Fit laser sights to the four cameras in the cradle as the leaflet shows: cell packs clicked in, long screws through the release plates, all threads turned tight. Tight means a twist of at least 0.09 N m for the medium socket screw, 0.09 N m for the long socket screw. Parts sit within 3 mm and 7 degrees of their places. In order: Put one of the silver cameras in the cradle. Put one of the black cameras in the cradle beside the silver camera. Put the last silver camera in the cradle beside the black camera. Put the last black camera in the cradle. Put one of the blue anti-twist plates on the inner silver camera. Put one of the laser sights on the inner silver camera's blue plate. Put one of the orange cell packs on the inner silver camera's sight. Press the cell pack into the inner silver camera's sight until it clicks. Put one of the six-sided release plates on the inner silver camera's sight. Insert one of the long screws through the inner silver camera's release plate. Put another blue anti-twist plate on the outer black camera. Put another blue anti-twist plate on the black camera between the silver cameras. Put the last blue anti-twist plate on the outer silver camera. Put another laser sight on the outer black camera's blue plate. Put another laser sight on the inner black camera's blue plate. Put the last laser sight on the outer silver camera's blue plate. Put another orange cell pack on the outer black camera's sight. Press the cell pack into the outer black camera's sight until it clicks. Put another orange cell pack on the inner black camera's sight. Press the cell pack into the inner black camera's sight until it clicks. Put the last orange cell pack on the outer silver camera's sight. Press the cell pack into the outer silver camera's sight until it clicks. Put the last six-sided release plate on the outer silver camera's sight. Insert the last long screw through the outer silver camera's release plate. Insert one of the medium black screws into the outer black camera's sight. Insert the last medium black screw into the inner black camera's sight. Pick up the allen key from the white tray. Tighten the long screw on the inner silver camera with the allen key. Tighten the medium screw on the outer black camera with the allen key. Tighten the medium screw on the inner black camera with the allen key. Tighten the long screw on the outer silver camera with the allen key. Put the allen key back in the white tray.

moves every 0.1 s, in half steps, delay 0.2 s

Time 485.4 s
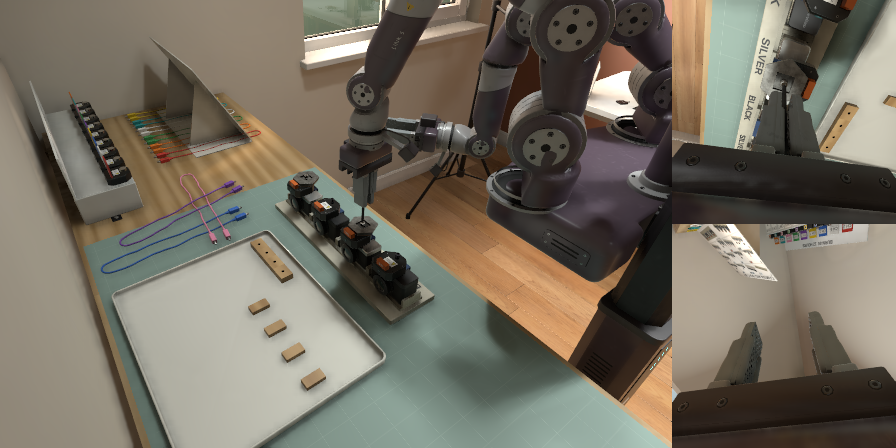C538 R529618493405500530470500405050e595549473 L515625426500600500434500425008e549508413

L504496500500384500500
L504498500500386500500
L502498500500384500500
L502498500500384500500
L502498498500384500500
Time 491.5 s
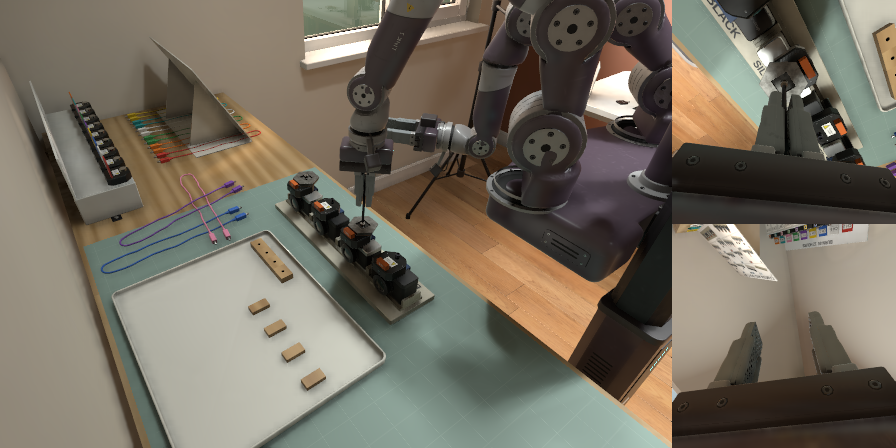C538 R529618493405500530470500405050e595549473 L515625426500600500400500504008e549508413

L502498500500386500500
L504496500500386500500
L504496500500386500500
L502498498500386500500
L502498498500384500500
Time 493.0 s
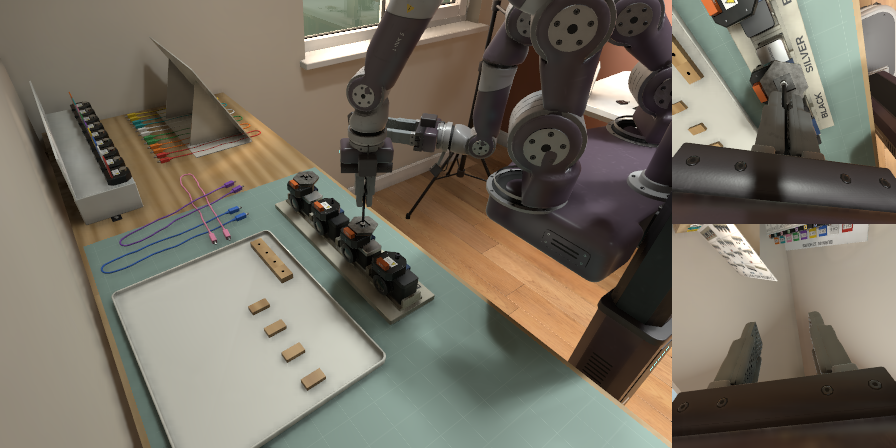C538 R529618493405500530470501405050e595549473 L515625426501600500599499512008e549508413

L504496498500478502500
L504496500
L502498500
hold
L502502500
L502506500498500500500
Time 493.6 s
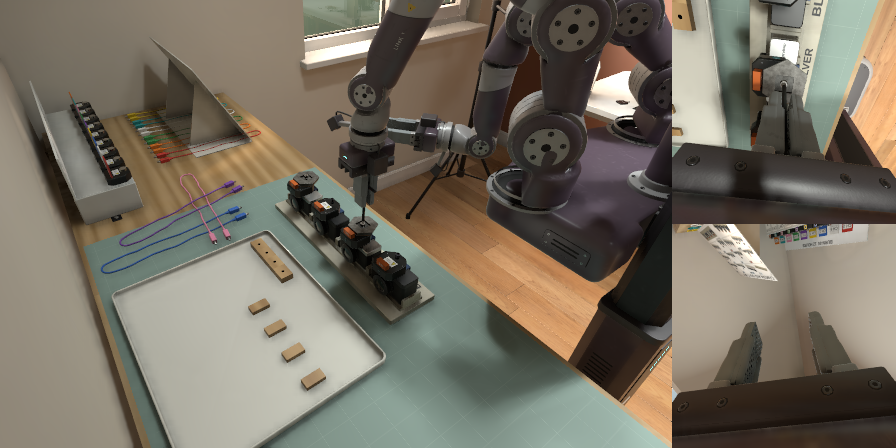C538 R529618493405500530470500405050e595549473 L515625426500600500586500551008e549508413

L502510498
L502510498
hold
hold
L504500500500528500500
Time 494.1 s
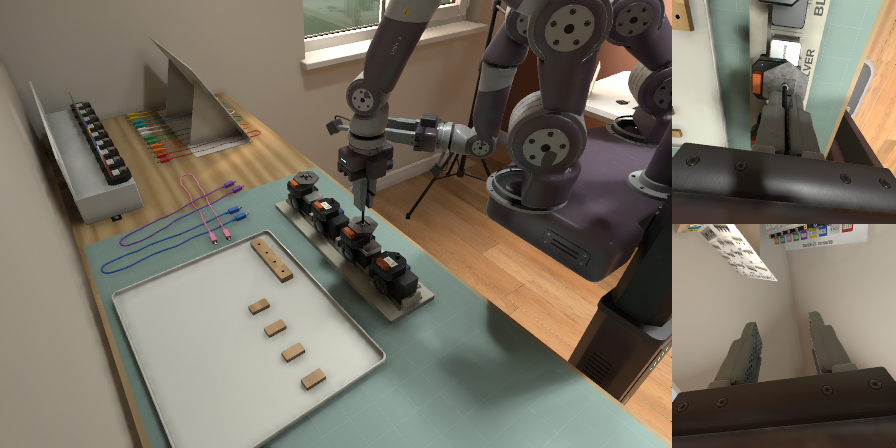C538 R529618493405500530470500405050e595549473 L515627426500600500586500551008e547509414

L504498500500558500500
L504498500500584500500
L504498498500604500500
L504498498500610500500
L502498498500614500500
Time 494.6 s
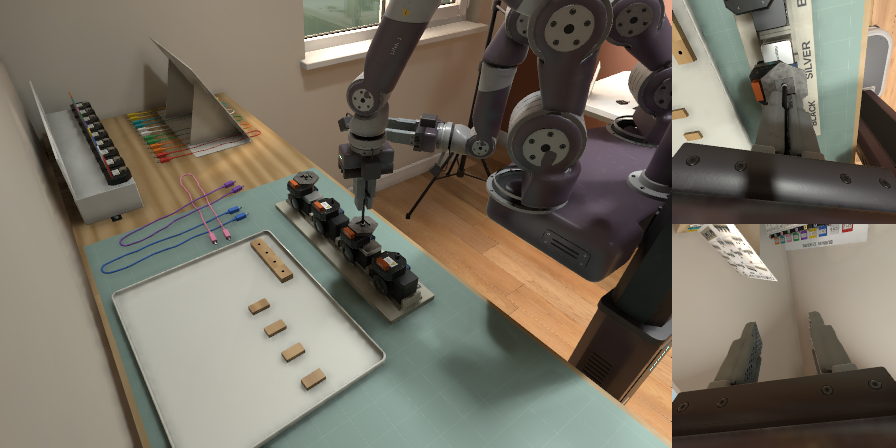C538 R529618493405500530470501405050e595549473 L515627426500600500599500513008e547509414

L502498498500614500500
L502498500500612500500
L502498500500612500500
L502498500500612500500
L502498498500614500500
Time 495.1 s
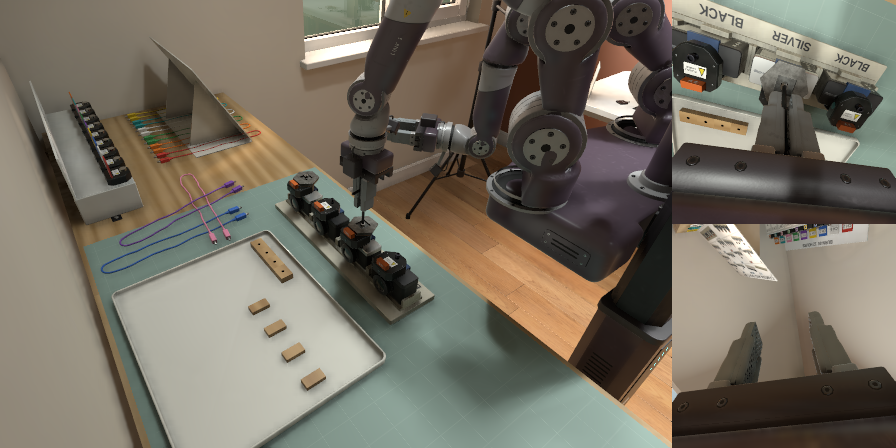C538 R529618493405500530470500405050e595549473 L515627426500600500558500418008e547509413

L502498498500614502500
L504498500500614502500
L504498500498612500500
L502498498498612500500
L502498498500614500500
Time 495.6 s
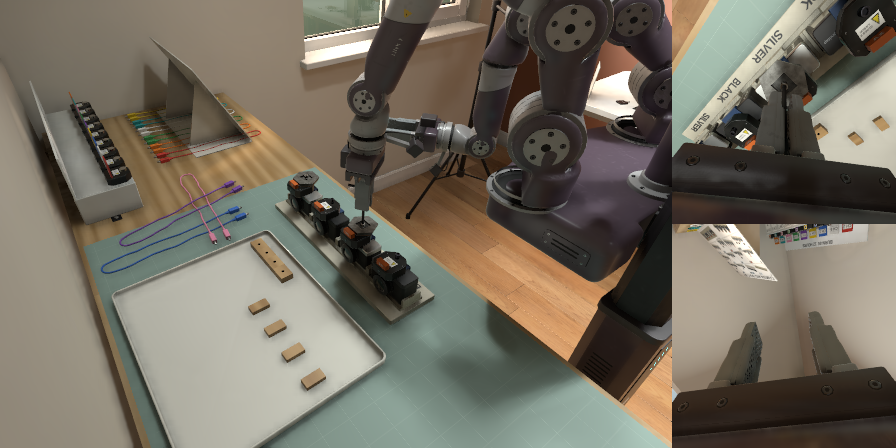C538 R529618493405500530470501405050e595549473 L515627426500600501454500411008e547509413

L502498500500612502500
L504498500500614502500
L504498498500612500500
L502498498500612500500
L502498500500614500500
